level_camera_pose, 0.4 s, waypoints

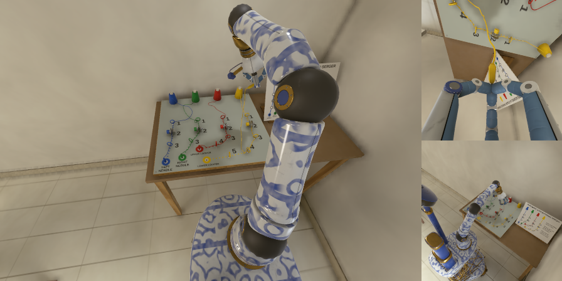R 199 347 588, 44 87 20, 6 -25 97, 0, tips 0 -8 133, 7 4 133, -6 4 132. Base. Head -6 51. Camera 1427, 0 78 62, 100 0 0
R550587397544587520506475597000t500500500i500500500m500500500 B500500500 E500500

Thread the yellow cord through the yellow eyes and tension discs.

Rt500502498i496498497m503498498 E501500
